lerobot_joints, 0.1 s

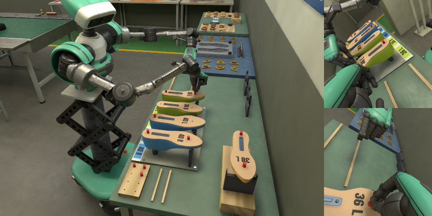R joints 75 15 -50 67 74 -78 -31, 608 2 158, 0 0 -100, 35 94 0, 0, tips 15 42 124, 24 51 125, 7 51 125, -10 40 61, -21 40 56. L joints 80 50 -62 83 109 -84 -60, 529 197 169, -1 0 -100, 1 100 0, 13, tips 17 -27 107, 17 -66 108, 6 -43 74, -10 -40 66, -22 -39 59. Torso joints 235. Base. Camera 700 -1124 802, -20 80 -56, 97 22 -3
{"right_j1.pos": 75.0, "right_j2.pos": 15.0, "right_j3.pos": -49.6, "right_j4.pos": 66.9, "right_j5.pos": 73.9, "right_j6.pos": -77.6, "right_j7.pos": -30.8, "right_grip.pos": 0, "right_thumb_x.pos": 15.0, "right_thumb_y.pos": 42.1, "right_thumb_z.pos": 124.5, "right_index_x.pos": 23.6, "right_index_y.pos": 50.5, "right_index_z.pos": 125.4, "right_middle_x.pos": 6.6, "right_middle_y.pos": 50.9, "right_middle_z.pos": 125.3, "right_ring_x.pos": -9.8, "right_ring_y.pos": 39.8, "right_ring_z.pos": 61.4, "right_little_x.pos": -21.4, "right_little_y.pos": 39.7, "right_little_z.pos": 55.9, "left_j1.pos": 79.7, "left_j2.pos": 50.1, "left_j3.pos": -62.0, "left_j4.pos": 82.9, "left_j5.pos": 109.0, "left_j6.pos": -84.3, "left_j7.pos": -60.2, "left_grip.pos": 13, "left_thumb_x.pos": 17.0, "left_thumb_y.pos": -27.1, "left_thumb_z.pos": 106.5, "left_index_x.pos": 17.3, "left_index_y.pos": -66.5, "left_index_z.pos": 107.9, "left_middle_x.pos": 6.0, "left_middle_y.pos": -43.3, "left_middle_z.pos": 73.9, "left_ring_x.pos": -9.7, "left_ring_y.pos": -40.3, "left_ring_z.pos": 65.9, "left_little_x.pos": -21.5, "left_little_y.pos": -38.8, "left_little_z.pos": 59.3, "t1.pos": 235.3, "forward.pos": 0.0, "left.pos": 0.0, "turn_left.pos": 0.0}

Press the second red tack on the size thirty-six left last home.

{"right_j1.pos": 73.9, "right_j2.pos": 15.2, "right_j3.pos": -49.8, "right_j4.pos": 66.8, "right_j5.pos": 73.7, "right_j6.pos": -76.7, "right_j7.pos": -31.5, "right_grip.pos": 0, "right_thumb_x.pos": 14.9, "right_thumb_y.pos": 46.0, "right_thumb_z.pos": 123.4, "right_index_x.pos": 22.8, "right_index_y.pos": 47.7, "right_index_z.pos": 124.4, "right_middle_x.pos": 6.5, "right_middle_y.pos": 48.5, "right_middle_z.pos": 124.3, "right_ring_x.pos": -9.8, "right_ring_y.pos": 40.4, "right_ring_z.pos": 60.7, "right_little_x.pos": -21.1, "right_little_y.pos": 40.1, "right_little_z.pos": 55.1, "left_j1.pos": 79.7, "left_j2.pos": 50.0, "left_j3.pos": -62.1, "left_j4.pos": 82.6, "left_j5.pos": 108.9, "left_j6.pos": -84.4, "left_j7.pos": -60.3, "left_grip.pos": 13, "left_thumb_x.pos": 16.9, "left_thumb_y.pos": -27.0, "left_thumb_z.pos": 106.5, "left_index_x.pos": 17.1, "left_index_y.pos": -66.3, "left_index_z.pos": 107.8, "left_middle_x.pos": 5.7, "left_middle_y.pos": -43.2, "left_middle_z.pos": 74.4, "left_ring_x.pos": -9.8, "left_ring_y.pos": -40.0, "left_ring_z.pos": 66.2, "left_little_x.pos": -20.7, "left_little_y.pos": -39.5, "left_little_z.pos": 59.3, "t1.pos": 235.2, "forward.pos": 0.0, "left.pos": -0.1, "turn_left.pos": 0.0}
